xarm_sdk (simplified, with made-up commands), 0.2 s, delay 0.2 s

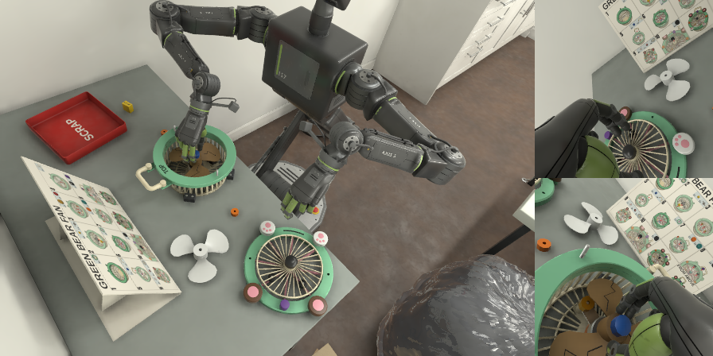R 466 -66 94, -1 -1 -100, 94 35 -2, 36, tips 15 22 124, 24 72 125, 7 72 125, -10 40 65, -21 40 59. L 439 315 198, 0 0 -100, -100 0 0, 54, tips 15 -12 124, 24 -81 125, 6 -81 125, -10 -40 66, -21 -39 60. Base. Camera 921 536 962, -50 -35 -79, -68 72 12
right.set_servo_cartesian([466.4, -65.6, 94.5, -179.0, 0.4, 110.5])
right.set_gripper_position(316)
right.move_thumb(15.2, 21.5, 124.4)
right.move_index(23.6, 72.5, 125.4)
right.move_middle(6.6, 72.0, 125.0)
right.move_ring(-10.0, 40.2, 65.1)
right.move_little(-21.4, 39.6, 59.0)
left.set_servo_cartesian([439.4, 314.9, 198.2, -179.8, -0.1, -90.0])
left.set_gripper_position(475)
left.move_thumb(15.1, -12.3, 124.3)
left.move_index(24.0, -80.8, 125.2)
left.move_middle(6.4, -81.1, 125.3)
left.move_ring(-9.8, -40.1, 66.1)
left.move_little(-20.9, -38.7, 59.7)
base.move(0.0, 0.0, 0.0)

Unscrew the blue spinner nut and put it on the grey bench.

right.set_servo_cartesian([469.5, -63.8, 95.9, -179.6, 1.0, 58.4])
right.set_gripper_position(239)
right.move_thumb(15.2, 26.5, 124.4)
right.move_index(23.6, 67.5, 125.4)
right.move_middle(6.6, 68.0, 125.0)
right.move_ring(-10.0, 40.2, 65.8)
right.move_little(-21.1, 39.6, 58.6)
left.set_servo_cartesian([439.8, 315.8, 198.1, -179.8, -0.1, -90.0])
left.move_thumb(15.2, -12.4, 124.4)
left.move_index(23.9, -81.6, 125.1)
left.move_middle(6.3, -81.2, 125.2)
left.move_ring(-9.8, -40.0, 65.9)
left.move_little(-20.6, -38.6, 59.8)
base.move(0.0, 0.2, 0.0)
